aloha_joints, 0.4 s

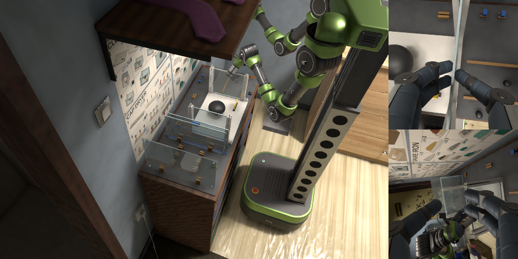R joints 40 23 89 112 -103 111, 560 -335 1178, 36 83 -42, -7 -43 -90, 30, tips 0 -24 145, 12 23 147, -12 23 146. L joints -44 9 110 10 -77 125, 483 -119 1009, 46 9 -89, 2 -100 -9, 1, tips 0 10 145, 12 -8 146, -12 -8 147. Torso joints 708. Base. Camera 183 1219 2105, 23 -60 -76, -93 -36 0
[-0.767, 0.152, 1.913, 0.169, -1.337, 2.184, 0.00, 0.000, 0.010, 0.145, 0.012, -0.008, 0.146, -0.012, -0.008, 0.147, 0.696, 0.398, 1.551, 1.952, -1.796, 1.942, 0.24, 0.000, -0.024, 0.145, 0.012, 0.023, 0.147, -0.012, 0.023, 0.146, 0.708, 0.000, 0.000, 0.000]

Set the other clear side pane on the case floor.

[-0.767, 0.152, 1.911, 0.169, -1.336, 2.183, 0.11, 0.000, 0.016, 0.145, 0.012, -0.014, 0.146, -0.012, -0.015, 0.146, 0.696, 0.398, 1.552, 1.951, -1.796, 1.942, 0.24, 0.000, -0.024, 0.145, 0.012, 0.023, 0.147, -0.012, 0.022, 0.146, 0.707, 0.000, 0.000, 0.000]
